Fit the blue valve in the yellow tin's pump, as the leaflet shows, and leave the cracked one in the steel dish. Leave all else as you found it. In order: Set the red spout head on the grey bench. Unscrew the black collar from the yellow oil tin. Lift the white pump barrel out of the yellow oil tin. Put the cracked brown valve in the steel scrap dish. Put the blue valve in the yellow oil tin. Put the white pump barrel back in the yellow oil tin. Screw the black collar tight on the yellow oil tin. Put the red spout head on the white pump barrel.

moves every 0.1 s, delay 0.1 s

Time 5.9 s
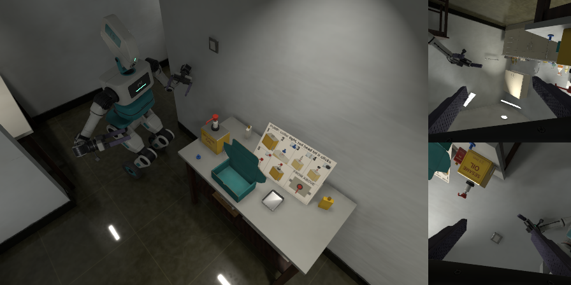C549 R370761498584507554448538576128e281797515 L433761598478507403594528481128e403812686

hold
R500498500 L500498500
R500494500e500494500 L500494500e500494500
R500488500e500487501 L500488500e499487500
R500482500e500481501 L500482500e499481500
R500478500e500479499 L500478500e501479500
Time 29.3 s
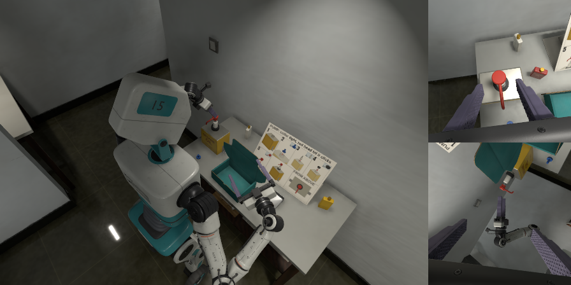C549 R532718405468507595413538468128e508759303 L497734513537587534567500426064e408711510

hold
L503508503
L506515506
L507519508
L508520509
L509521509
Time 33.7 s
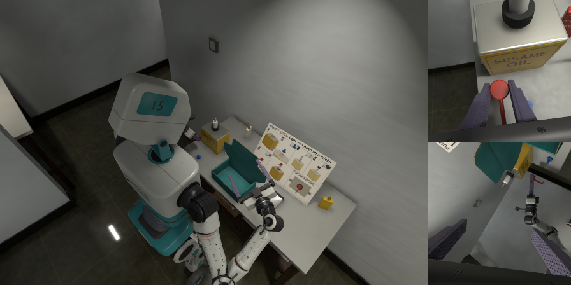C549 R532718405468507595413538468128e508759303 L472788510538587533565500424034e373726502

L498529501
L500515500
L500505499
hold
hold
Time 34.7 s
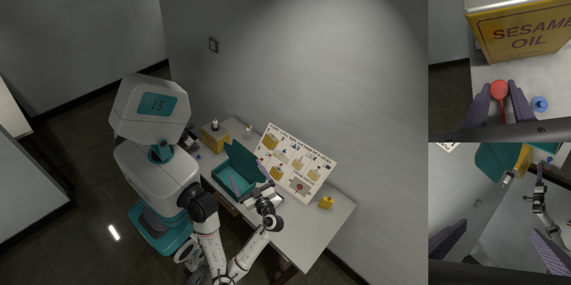C549 R532718405468507595413538468128e508759303 L471807511537587532565500424034e373731499

L500508500500500500530
L500505500
hold
hold
hold
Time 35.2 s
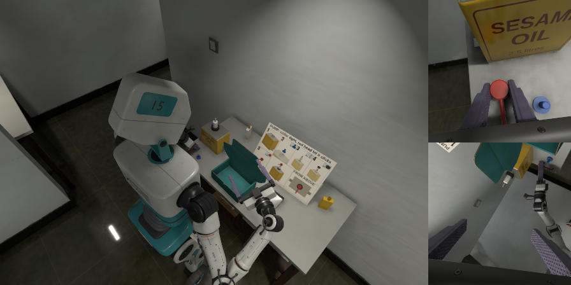C549 R532718405468507595413538468128e508759303 L471810511537587532565500424045e373733499

hold
hold
hold
L497489497
L493477494
L493468493499500501500
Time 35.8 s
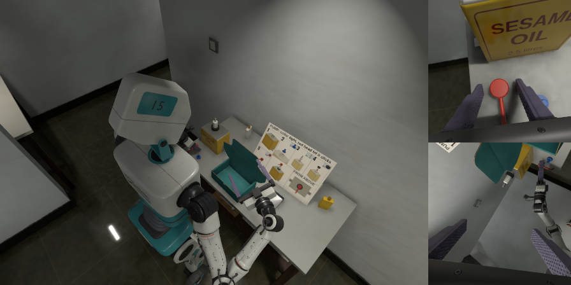C549 R532718405468507595413538468128e508759303 L470807510537587532565500424064e373732499

L496463493498500503510
L505458494496501505500
L512455495494501507500
L517453496493501508500
L520453498493502509500
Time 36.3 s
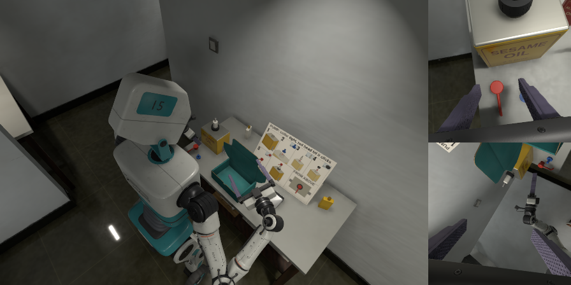C549 R532718405468507595413538468128e508759303 L471785506530592526564500424074e375725503

L523456502493502509500
L526459507493502509500
L529462512493502509500
L532464515493501509500e553476506
L533466516493501508500e551465503
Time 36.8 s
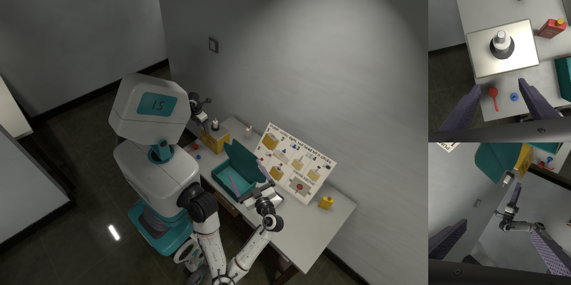C549 R532718405468507595413538468128e508759303 L485762510515598512561500421074e401719509

L533467517494502508500e547456499
Re499499500 L528475516495501507500e543462494
Re498497500 L523486514496500505500e537477491
L516502510497500503500
L509516507499500502500
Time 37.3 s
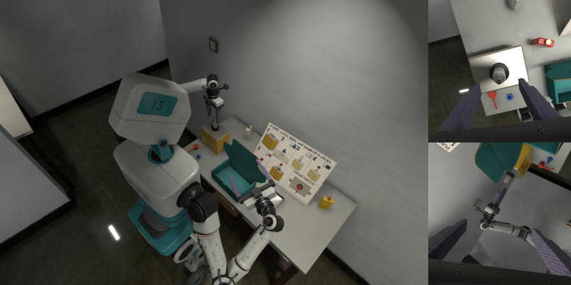C549 R532718405468507595413538468128e508759303 L501749517501600500559500420074e426701507

L504527504
L501534502
L500536501
L500534500
L500528500
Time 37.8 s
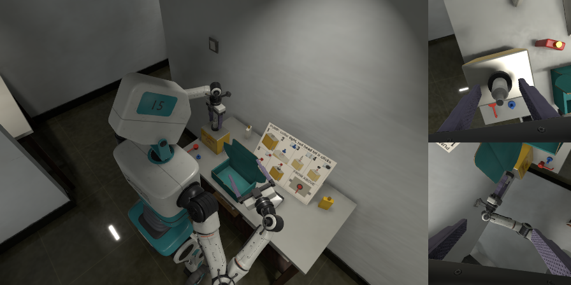C549 R532718405468507595413538468128e508759303 L502765518500600500559500419074e429706506

L500520501
L500510500
L499503500
hold
L500500500500500500460
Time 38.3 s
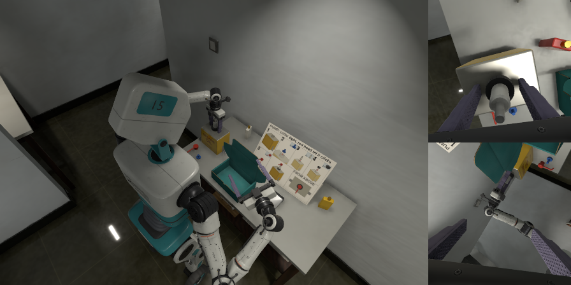C549 R532718405468507595413538468128e508759303 L502772519500600500559500420074e428711506

L500500500500500500460
L500500500500500500460
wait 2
L500500500500500500460
L500500500500500500490
L500500500500500500490
L500500500500500500490
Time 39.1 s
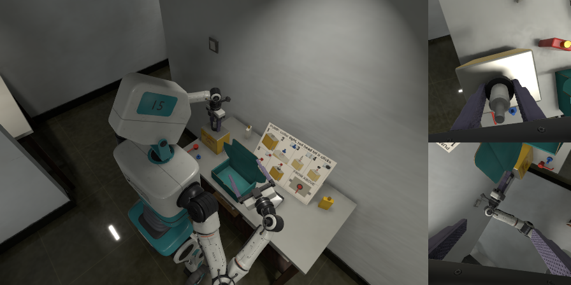C549 R532718405468507595413538468128e508759303 L502772518500600500559500420051e428711506

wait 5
L500500500500477500500
L500500500500454500500
L500500500500445500500
L500500500500444500500
L500500500500444500500
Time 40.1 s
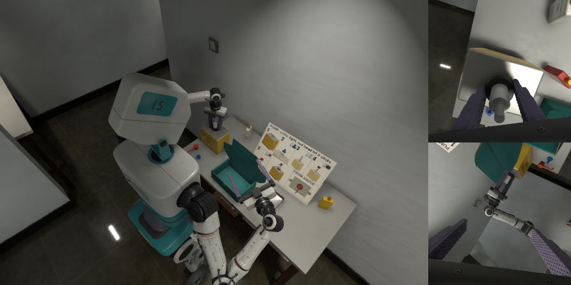C549 R532718405468507595413538468128e508759303 L502772518500600500596500471051e428711506

L500500500500445500500
L500500500500445500500
L501500500500445500500
L501500500500444500500
L501500500500444500500e501507498
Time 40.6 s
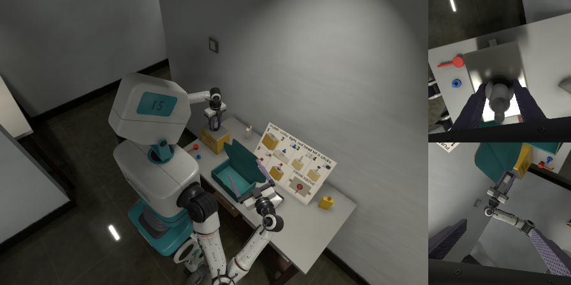C549 R532718405468507595413538468128e508759303 L502772518500600500573500568051e428713505

L501500500500445500500
L501500501500445500500
L501500501500445500500
L501500501500445500500
L501500501500445500500
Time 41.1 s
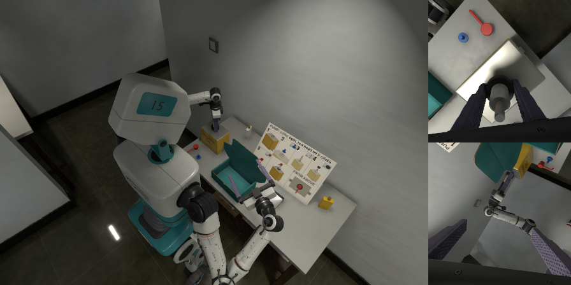C549 R532718405468507595413538468128e508759303 L502772518500600500478500598051e429716505

L501500501500444500500
L501500501500444500500
L501500502500445500500
L501500502500445500500e502508497
L501500502501444500500
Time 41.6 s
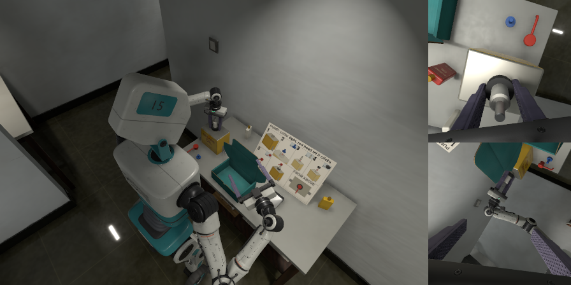C549 R532718405468507595413538468128e508759303 L502772518500600500405500531051e430718504

L501500502501444500500
L500500502500445500500
L500500502500445500500e500500500
L500500502501444500500
L500500502501444500500
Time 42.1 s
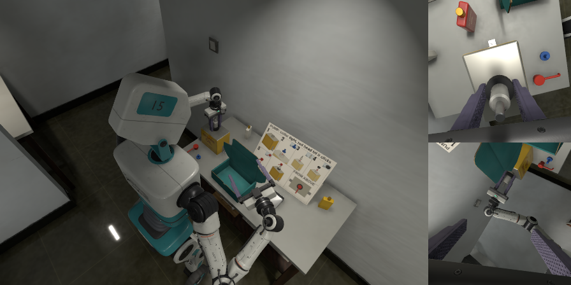C549 R532718405468507595413538468128e508759303 L502772518500600500426500433051e430721503

L500500502500448500500
L500500502500468500500
hold
L499500501500498500500
hold
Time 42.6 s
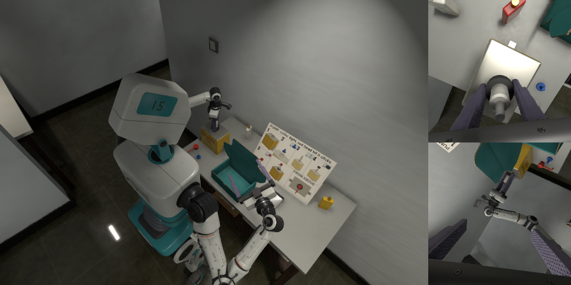C549 R532718405468507595413538468128e508759303 L502772518500600500477500403051e431723502

hold
L499500501500500500514
hold
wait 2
L500500501
hold
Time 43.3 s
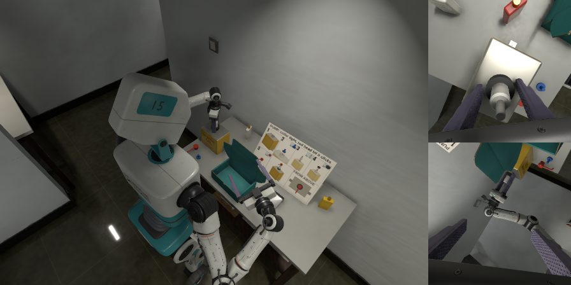C549 R532718405468507595413538468128e508759303 L502772518500600500478500403065e431723502

L500500499500504500500
L500500499500523500500
L500500500500542500500
L500500501501551500500
L500500501500552500500
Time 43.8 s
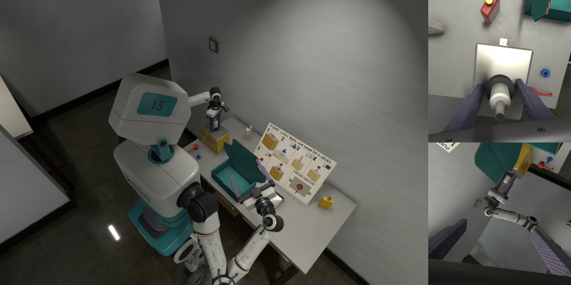C549 R532718405468507595413538468128e508759303 L502772518500600500439500421065e430721503

L500500500500553500500
L500500500500553500500
L500500500500552500500
L500500500500552500500
L500500500500553500500
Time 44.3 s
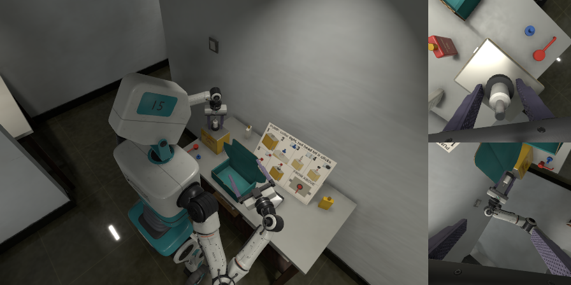C549 R532718405468507595413538468128e508759303 L502772518500600500400500507065e430718504

L500499500500553500500
L500500500500552500500
L500500500500552499500
L500500500500553500500
L500500500500553500500
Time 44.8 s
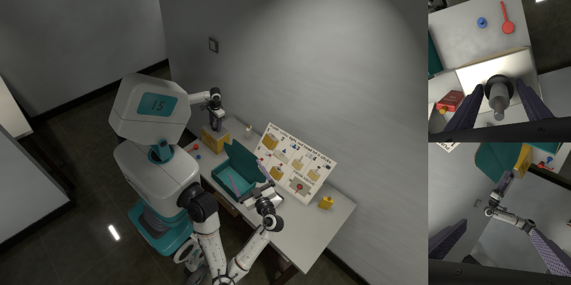C549 R532718405468507595413538468128e508759303 L502772519500600500452500588065e429715505

L501500499499553500500
L500500500500552500500
L500500500500552500500
L500500500500553500500
L500500500500553500500
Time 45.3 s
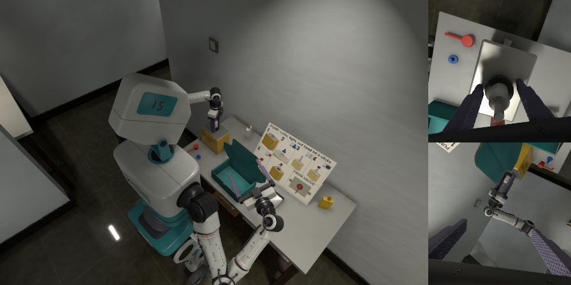C549 R532718405468507595413538468128e508759303 L502772518500600500547500588065e428713505

L500500500500552500500
L500499500500552500500
L500500501500553500500
L500500500500553500500
L500500500500552501500
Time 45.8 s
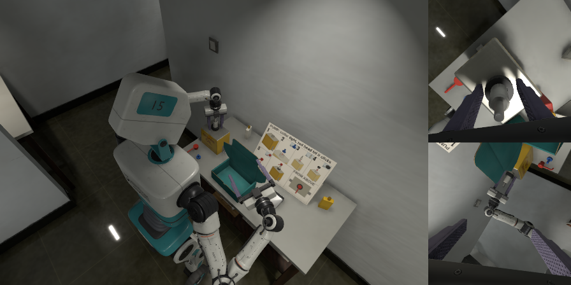C549 R532718405468507595413538468128e508759303 L502772519500600500600500508065e428711506

L500500500500552501500
L500500500500553500500
L500500500500553500500
L500500500500549500500
L500500500500530500500
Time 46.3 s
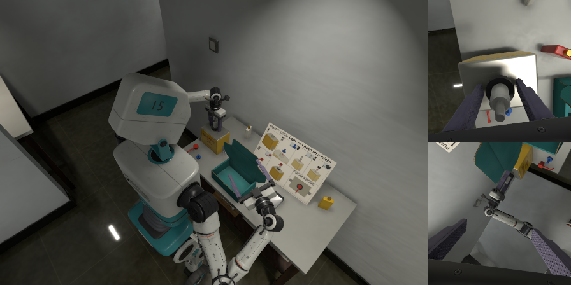C549 R532718405468507595413538468128e508759303 L502772518500600500562500421065e428709506

L500500500500510500500
L500500500
L500500500500500500460
L500500500500500500460
L500500500500500500460
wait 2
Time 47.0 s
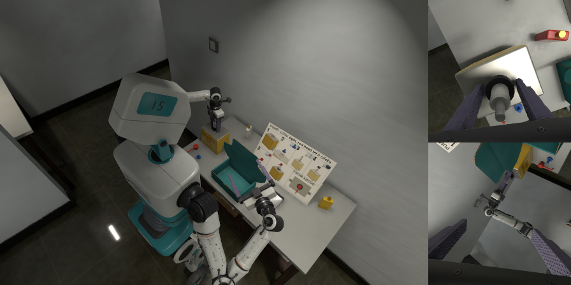C549 R532718405468507595413538468128e508759303 L502772518500600500547500412059e428709506

L499500501500500500460
L500500501500496500490
L500500501500477500490
L500500500500458500490
L500500500500449500500
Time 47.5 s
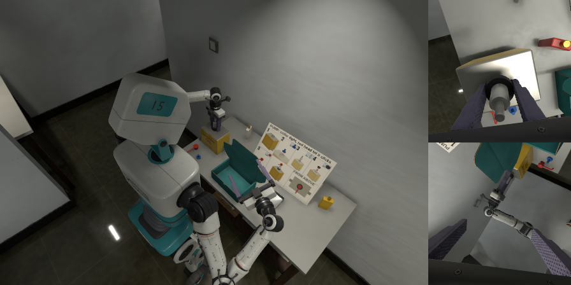C549 R532718405468507595413538468128e508759303 L502772518500600500566500425050e428709506

L500500500500447500500e500506499
L500500500500447500500
L500500500500447500500
L500500500500446500500
L500500500500446500500
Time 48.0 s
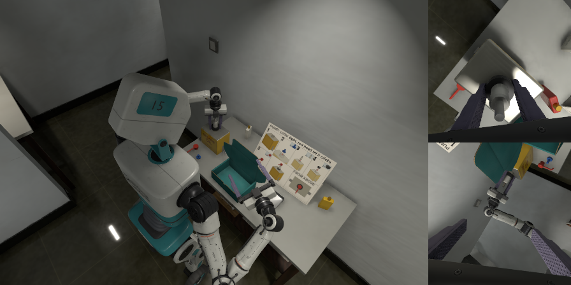C549 R532718405468507595413538468128e508759303 L502772518500600500599500515050e428711506

L501500500500447500500
L501500500500447500500
L501500500500447500500
L501500500500447500500
L501500501500447500500
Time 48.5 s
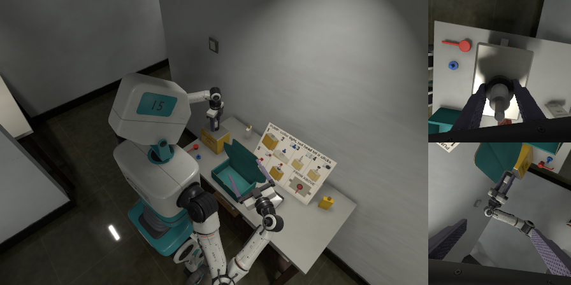C549 R532718405468507595413538468128e508759303 L502771518500600500541500591050e428712505

L501500501500447500500
L501500501500446500500
L501500501500446500500
L501500501500447500500
L501500501500447500500e502506498
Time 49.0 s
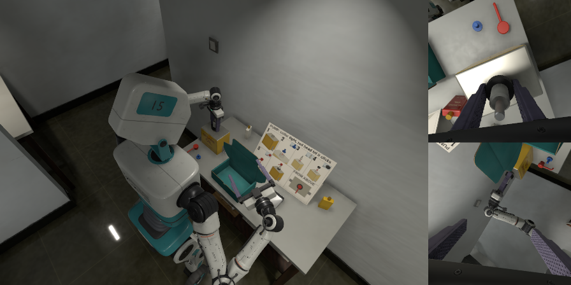C549 R532718405468507595413538468128e508759303 L502771518500600500445500583050e429714505

L501500502500446500500
L501500502500446500500
L501500502500447500500
L501500502500447500500
L500500502500446500500
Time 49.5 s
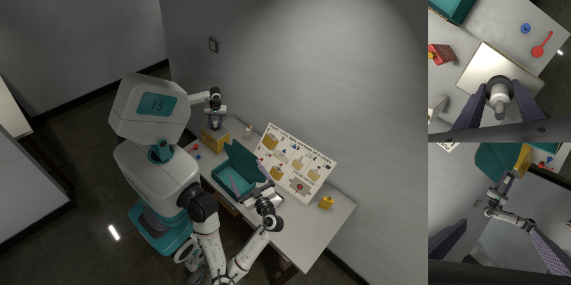C549 R532718405468507595413538468128e508759303 L502771518500600500400500499050e429717504

L500500502500446500500
L500500502500447500500
L500500502500447500500e504508497
L500500502500447500500
L500500502500450500500
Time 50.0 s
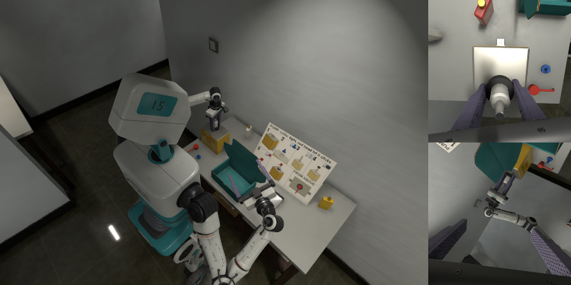C549 R532718405468507595413538468128e508759303 L502771518500600500447500415050e430720503

L499500501500468500500
hold
L499500501
hold
L499500501500500500515
hold
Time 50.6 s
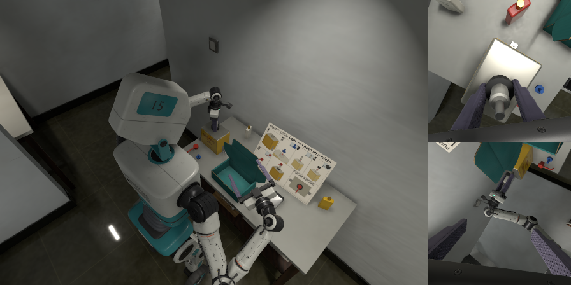C549 R532718405468507595413538468128e508759303 L502771518500600500483500401050e431722502

hold
hold
L501500500500504500500
L501500500500522500500
L500500500500542500500
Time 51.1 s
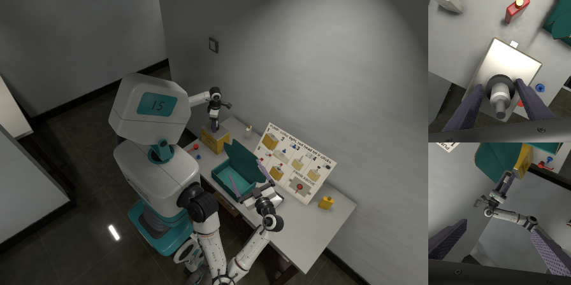C549 R532718405468507595413538468128e508759303 L502771518500600500477500403065e431722503

L500500500500552500500
L500500500500554500500
L500500500500553500500
L500500500500553500500
L500500499500553500500
